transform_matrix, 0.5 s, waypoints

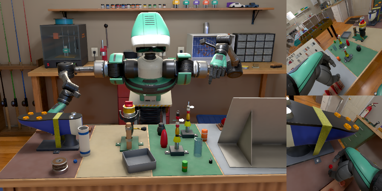R 543 -438 28, 10 9 -99, 69 -72 0, 17, tips 15 25 124, 15 69 126, 7 43 74, -10 40 66, -22 39 60. L 398 304 245, -4 -17 -98, -96 26 0, 15, tips 16 -26 124, 15 -68 126, 7 -43 74, -10 -40 66, -21 -39 60. Base. Camera 1652 20 545, -96 -4 -29, -4 100 -1
right matrix: 0.714 0.693 0.101 0.543 0.686 -0.721 0.093 -0.438 0.137 0.003 -0.991 0.028; gripper: 0.017; thumb: 0.015 0.025 0.124; index: 0.015 0.069 0.126; middle: 0.007 0.043 0.074; ring: -0.010 0.040 0.066; little: -0.022 0.039 0.060
left matrix: -0.261 -0.965 -0.043 0.398 -0.950 0.264 -0.167 0.304 0.173 -0.003 -0.985 0.245; gripper: 0.015; thumb: 0.016 -0.026 0.124; index: 0.015 -0.068 0.126; middle: 0.007 -0.043 0.074; ring: -0.010 -0.040 0.066; little: -0.021 -0.039 0.060
base: 0.000 0.000 0.000

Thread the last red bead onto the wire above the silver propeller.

right matrix: 0.714 0.693 0.101 0.543 0.686 -0.721 0.092 -0.435 0.137 0.003 -0.991 0.012; gripper: 0.016; index: 0.015 0.070 0.126; ring: -0.010 0.040 0.065; little: -0.021 0.039 0.060
left matrix: -0.260 -0.965 -0.043 0.398 -0.950 0.264 -0.167 0.304 0.173 -0.003 -0.985 0.245; thumb: 0.016 -0.027 0.124; index: 0.015 -0.068 0.125; little: -0.022 -0.039 0.059
